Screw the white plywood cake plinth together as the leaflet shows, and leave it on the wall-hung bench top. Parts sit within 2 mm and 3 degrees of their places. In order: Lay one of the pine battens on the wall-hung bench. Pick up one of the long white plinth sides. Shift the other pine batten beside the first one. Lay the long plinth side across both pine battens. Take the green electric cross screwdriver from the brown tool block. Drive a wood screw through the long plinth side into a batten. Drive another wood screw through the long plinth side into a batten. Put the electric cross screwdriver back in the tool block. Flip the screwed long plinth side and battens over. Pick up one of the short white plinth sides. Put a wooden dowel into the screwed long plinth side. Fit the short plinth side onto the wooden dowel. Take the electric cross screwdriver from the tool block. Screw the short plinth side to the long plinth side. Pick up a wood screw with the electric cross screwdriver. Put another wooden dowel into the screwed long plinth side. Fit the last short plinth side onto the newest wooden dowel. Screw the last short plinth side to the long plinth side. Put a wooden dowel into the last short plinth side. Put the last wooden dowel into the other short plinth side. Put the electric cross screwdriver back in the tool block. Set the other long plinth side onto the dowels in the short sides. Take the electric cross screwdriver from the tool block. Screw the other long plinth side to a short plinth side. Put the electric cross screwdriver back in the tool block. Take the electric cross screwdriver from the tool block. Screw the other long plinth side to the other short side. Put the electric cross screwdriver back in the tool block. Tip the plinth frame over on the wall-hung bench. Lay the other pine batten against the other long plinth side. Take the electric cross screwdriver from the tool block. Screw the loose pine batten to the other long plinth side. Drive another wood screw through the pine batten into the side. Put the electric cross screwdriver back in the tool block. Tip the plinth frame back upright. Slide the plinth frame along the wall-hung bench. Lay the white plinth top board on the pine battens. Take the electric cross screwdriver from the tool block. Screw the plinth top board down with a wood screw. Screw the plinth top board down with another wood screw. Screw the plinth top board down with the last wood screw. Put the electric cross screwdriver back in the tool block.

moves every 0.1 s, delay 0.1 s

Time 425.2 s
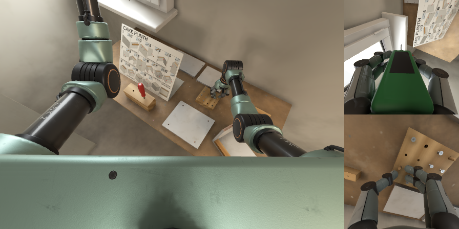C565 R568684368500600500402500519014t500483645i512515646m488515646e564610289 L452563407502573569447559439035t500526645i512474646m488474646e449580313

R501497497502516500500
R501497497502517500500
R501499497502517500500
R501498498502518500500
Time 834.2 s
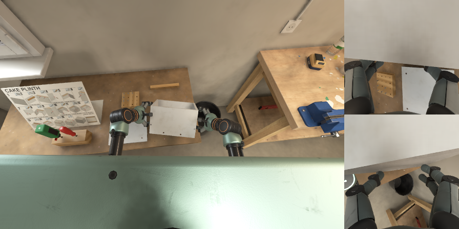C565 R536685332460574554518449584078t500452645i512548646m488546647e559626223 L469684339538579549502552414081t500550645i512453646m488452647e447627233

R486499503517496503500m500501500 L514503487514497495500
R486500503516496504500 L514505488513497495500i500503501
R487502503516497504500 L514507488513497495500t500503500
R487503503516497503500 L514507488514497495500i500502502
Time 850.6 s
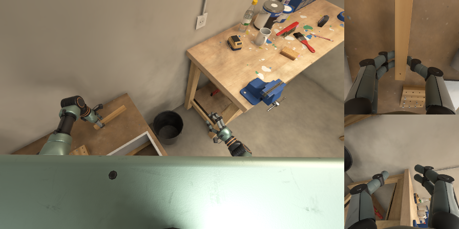C565 R553687332443508582512402518053t500464646i512534646m488534647e577625229 L395700332513599501565492424017t500516644i512482646m488482646e404617257

R483490491507491502500t500505499i500497499m500496499 L548478504499492483500
R482490491508490502500t500514497i500490498m500489498 L550479500498493483500
R482489492508490502500t500504499i500497500m500496499 L550480496498495483500
R482489492507490502500t500497501i500501501m500502501 L551480494497496483500
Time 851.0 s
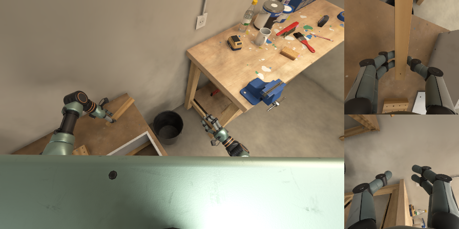C565 R545683328432498573513401508037t500473644i512528645m488527646e575626231 L416691334536593502569475432017t500516644i512482646m488482646e406618256

R482489491507490501500m500505501 L550479492496496483500
R482489491508491501500 L549478490495496484500
R482489492508491502500 L548478487494497484500
R482489492507490502500 L547477486494497484500
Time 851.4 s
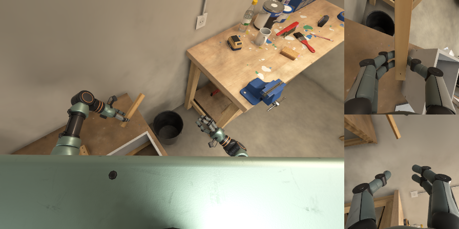C565 R536678324422488561514401498046t500468646i512530647m488531647e573627235 L440681329559581498563453439017t500516644i512482646m488482646e411622252

R482489492507490502500 L547476484492497484500
R482490492507491502500 L544476483490498485500
R481490492508491502500 L544475482489498486500
R482489492508490501500 L543476480488498486500
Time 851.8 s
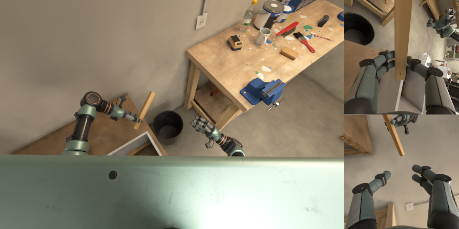C565 R527674321415479548518402490046t500468646i512530647m488531647e570627239 L460671323575565491553432449017t500516644i512482646m488482646e418624248

R482489492508490501500 L542478479487499486500
R482489492507491501500 L540481479487499487500
R483490493506492502500 L538487479487499488500
R485491494506492502500 L535492479488499489500
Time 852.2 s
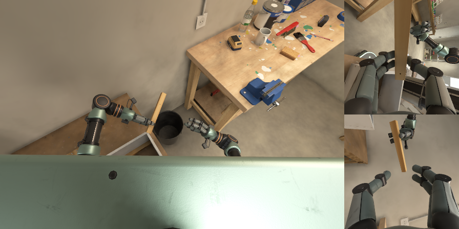C565 R520669317410473534522404482046t500468646i512530647m488531647e567628242 L478663314586547482540415465017t500516644i512482646m488482646e427627245

R487492494505493501500 L530496482491499490500
R490494495504494500500 L525499485494499492500i500529485
R492495496503496500500 L519500489496498494500
R495496497502498501500 L512500492497498496500
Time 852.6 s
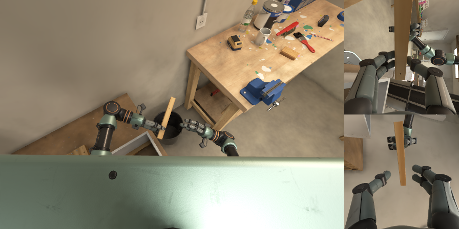C565 R515667316408471525524405479046t500468646i512530647m488531647e565628244 L488661308591535479530408475017t500516644i512482646m488482646e434628242

R498498498501499501500 L505500495
R499499499
hold
hold
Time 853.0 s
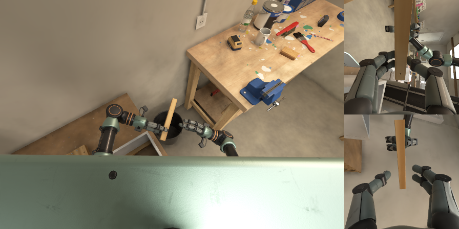C565 R514666315408470524525406478046t500468646i512530647m488531647e564628245 L490662306592533480528407477017t500516644i512482646m488482646e436628240

hold
L500499499
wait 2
R495498501
R490496502501499500500
R484493504501498501500
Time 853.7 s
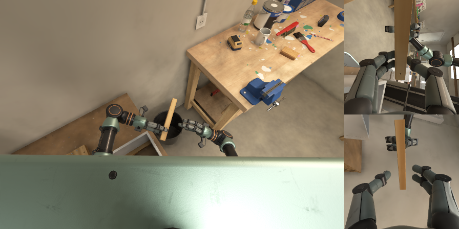C565 R513666316408469524525406478046t500468646i512530647m488531647e564628245 L490662306592533480528407477017t500516644i512482646m488482646e436628240

R480493505
R476492506500498501500
R476492506
R480492505
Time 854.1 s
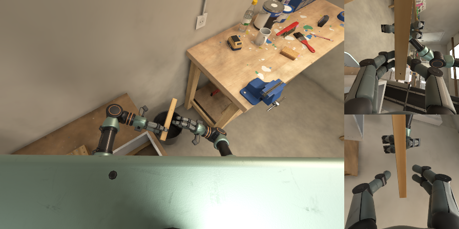C565 R504663318408468521528406478046t500468646i512530647m488531647e559628247 L490662306592533480528407477017t500516644i512482646m488482646e436628240

R485494503
R489495501500499500500
R493497501
R496498500 Li500530484
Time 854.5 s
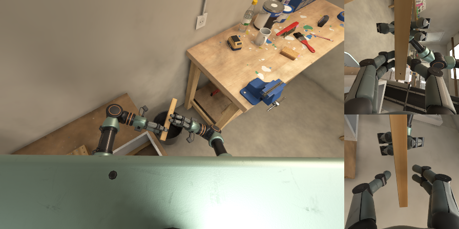C565 R498661320407468520528406478046t500468646i512531647m488531647e555628248 L490662306592533480528407477017t500516644i512482646m488482646e436628240

hold
hold
hold
Rt500505500i500495500m500495500
hold
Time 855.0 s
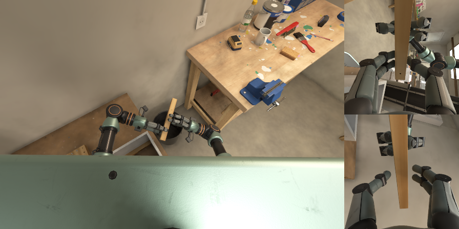C565 R497661320407468520528406478046t500468646i512530647m488531647e554627248 L490662306592533480528407477017t500516644i512482646m488482646e436628240

Rt500506500i500495500m500495500
Rt500506500i500495500m500495500
Rt500506500i500495500m500495500
Rt500506500i500495500m500495500
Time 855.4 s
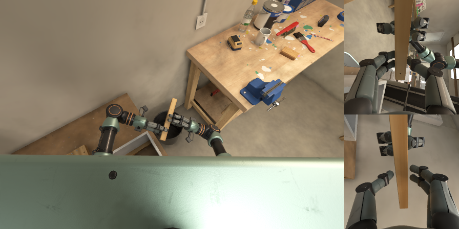C565 R497661320407468520528406478032t500475646i512524647m488525647e554627248 L490662306592533480528407477017t500516644i512482646m488482646e436628240

Rt500506500i500495500m500495500
Rt500505500i500495500m500495500
Rt500505500i500495500m500495500
Rt500501500i500499500m500498500
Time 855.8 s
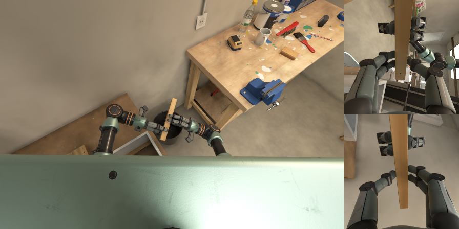C565 R497661320407468520528406478021t500481646i512519647m488519647e554627248 L490662306592533480528407477017t500516644i512482646m488482646e436628240

Rt500514494i500490496m500490496
Rt500527485i500480491m500480491
Rt500536477i500472486m500472486
Rt500535479m500473487
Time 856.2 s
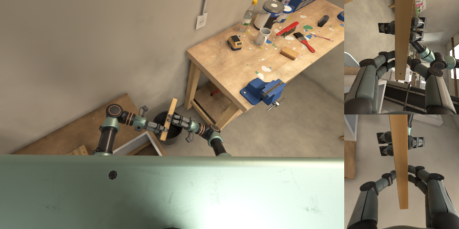C565 R497661320407468520528406478018t500483645i512518646m488518646e554627248 L490662306592533480528407477017t500516645i512482646m488482646e436628240

Ri500472487m500472487 Lt500468483
Rt500533480
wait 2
Lt500483493i500516494m500515495
Lt500499500i500500501m500500501
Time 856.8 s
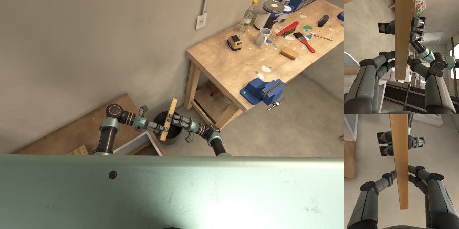C565 R497661320407468520528406478017t500484644i512518646m488518646e554627248 L490662306592533480528407477017t500517645i512483646m488483646e436628240

Lt500501500i500499500m500499500
Lt500502500i500498500m500498500
Lt500503499i500497499m500497499
Lt500508499i500492499m500492499
Lt500511500i500490500m500491500
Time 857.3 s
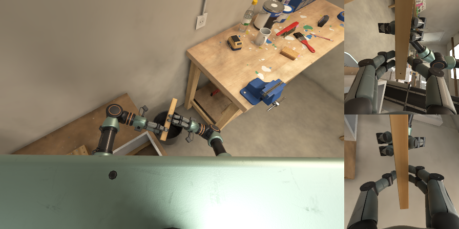C565 R497661320407468520528406478017t500484644i512518646m488518646e554627248 L490662306592533480528407477023t500520645i512480647m488480647e436628240

Lt500509500i500493500
hold
Lt500501500
hold
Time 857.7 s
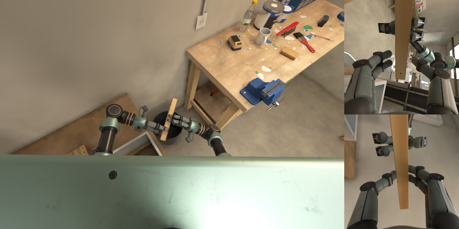C565 R497661320407468520528406478017t500484644i512518646m488518646e554627248 L490662306592533480528407477042t500530645i512471646m488471647e436628240

hold
R506501494500502499500 L497498500
R512502488499503498500 L492496501
R519498481500503497500 L487494502
R524489479503503496500 L484491502
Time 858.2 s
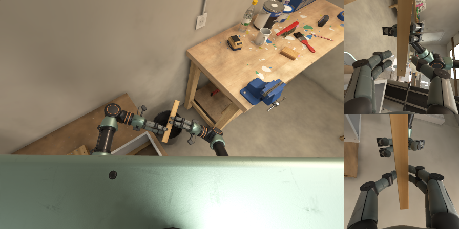C565 R502661316407471523524406478017t500484644i512518646m488518646e557628240 L487660307592533480528407477041t500530645i512471646m488471647e433628240

R526477478506502495500 L483486502
R526467478508501494500 L484481501501500499500
R526463479508500494500 L489478500501500498500
R526462480506500495500 L495476499500500498500
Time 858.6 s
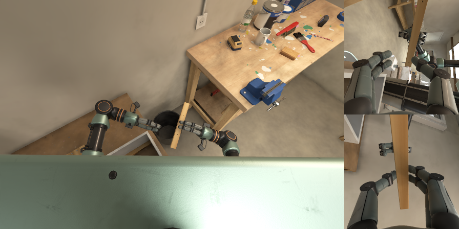C565 R513650307405477522515406469017t500484644i512518646m488518646e567626224 L481653308593532480527407476041t500530645i512471646m488471647e426627241

R527463478502499498500 L500473498500500497500
R526467477498499501500 L503474497501500497500
R524469475495499505500 L504475497501500497500
R519472476494498508500 L503477497
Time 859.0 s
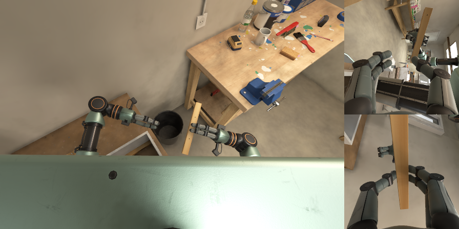C565 R522637299404479521514406469017t500484644i512518646m488518646e578621214 L481644308594529481524406475041t500530645i512471646m488471647e424626240

R514477480495498509500 L502481497501501498500
R509481484496498508500 L501485498
R506486488497498506500 L501489499
R504491492498499505500 L501493499500500499500
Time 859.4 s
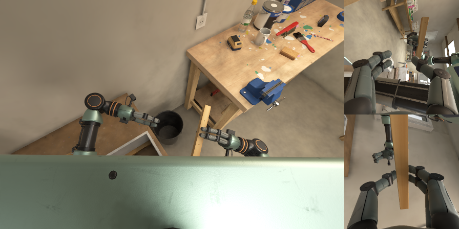C565 R528628291407470521525406477017t500484644i512518646m488518646e587615206 L482636307594528480522406474041t500530645i512471646m488471647e423626240

R502495496
L500498499
hold
hold
hold
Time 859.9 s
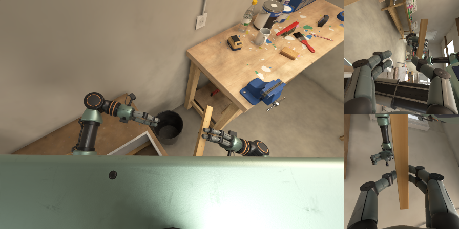C565 R529626290408468520528406478017t500484644i512518646m488518646e588614205 L482635307594527480521406474041t500530645i512471646m488471647e423626240

Rt500532481i500472486m500472486
R499500499
hold
R499499499
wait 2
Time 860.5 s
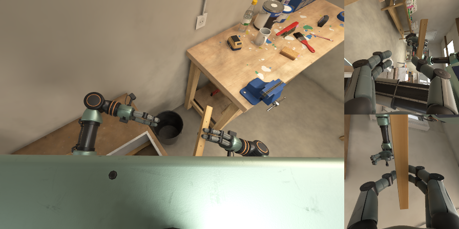C565 R529626290408468520528407478017t500484644i512518646m488518646e588614205 L482635307594527480521406474041t500530645i512471646m488471647e423626240

hold
B499502500
B495506500
B490513501
B485521501
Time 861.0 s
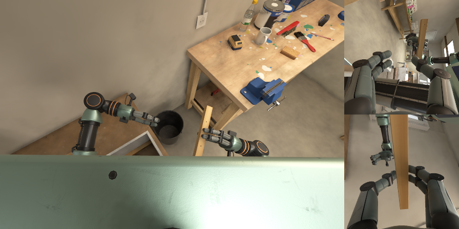C565 R528626290408467521528407478017t500484644i512518646m488518646e586614204 L482635307594527480522406475041t500530645i512471646m488471647e422626239

B481528501
B475535502
B471540502
B467546502
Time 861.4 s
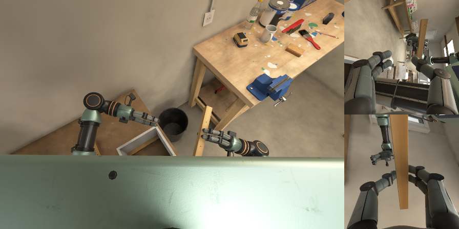C565 R528626290408468520528406478017t500484644i512518646m488518646e589614206 L482635307594527480521406474041t500530645i512471646m488471647e424626241

B465550502
B462554503
B460556503
B459557503
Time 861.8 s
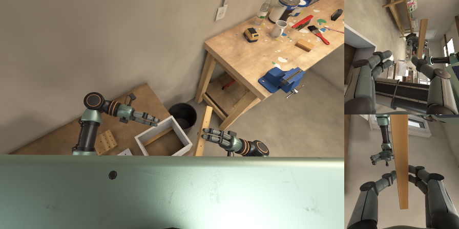C565 R528626290408468520528407478017t500484644i512518646m488518646e590614207 L482635307594527480521406474041t500530645i512471646m488471647e426626242

B459558503
B459557503
B460556503
B461556503
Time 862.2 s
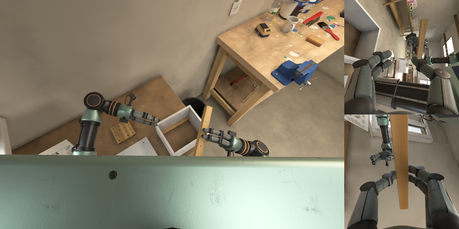C565 R529626290408468520528406478017t500484644i512518646m488518646e591614207 L482635307594527480521406474041t500530645i512471646m488471647e427626242

B464552502
B466548502
B469543502
B473538502
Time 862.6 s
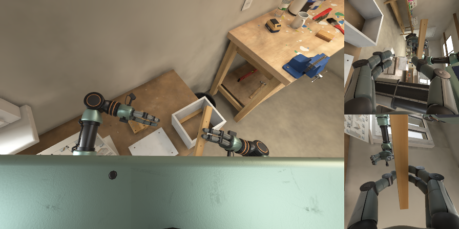C565 R529626290408468520528406478017t500484644i512518646m488518646e591614207 L483635307594527480521406474041t500530645i512471646m488471647e426626242

B477532502
B482525501
B487518501
B492511500
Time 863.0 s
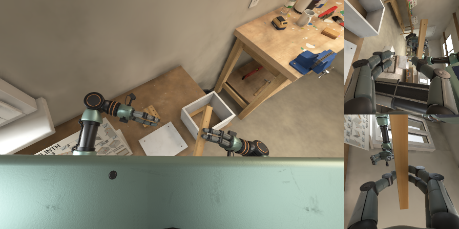C565 R529626290408468520528406478017t500484644i512518646m488518646e590614206 L483635308594527480521406474041t500530645i512471646m488471647e425626241

hold
hold
B500500500
R502501501498498499500
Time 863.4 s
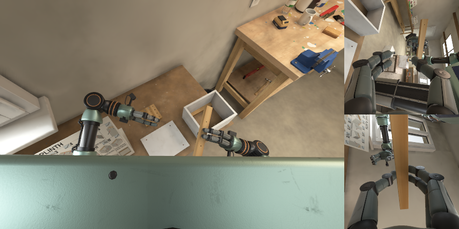C565 R529626290408468521528406478017t500484644i512518646m488518646e588614205 L482635307594527480521406474041t500530645i512471646m488471647e423626240

R501501501495497498500
R501502503491495498500
R502503505489494497500
R504505506487493496500
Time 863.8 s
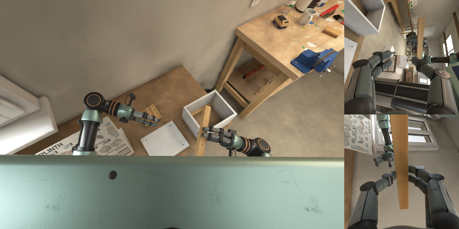C565 R529627292406472518527404489017t500484644i512518646m488518646e590614207 L482635307594527480521406474041t500530645i512471646m488471647e423626240

R505506507485492496500
R505506508484492495500
R505506508483493494500
R505505507483494494500
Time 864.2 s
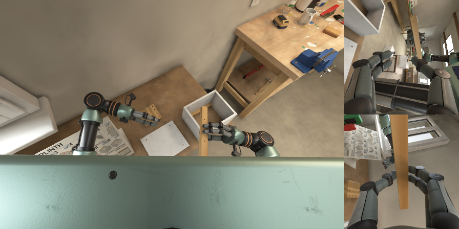C565 R531631295402483512518403516017t500484644i512518646m488518646e594615213 L482635307594527480521406474041t500530645i512471646m488471647e423626240

R504505507483494494500
R504506507483495494500
R504506507483496494500t500532482i500471486m500471486
R505505506483496493500
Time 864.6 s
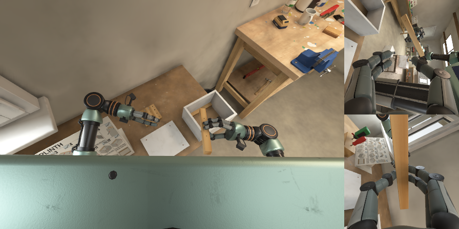C565 R533634299400494507508409542017t500484644i512518646m488518646e597615218 L482635307594527480521406474041t500530645i512471646m488471647e423626240

R504505506483497493500
R504505506483498493500
R504505506483498493500
R504505507483499492500
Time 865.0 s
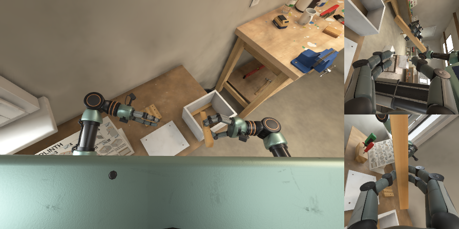C565 R535636301400505504498421561017t500484644i512518646m488518646e599615221 L482635307594527480521406474041t500530645i512471646m488471647e423626240

R504505507484500492500
R504505507483500492500
R504505506483500492500
R504505506483501492500
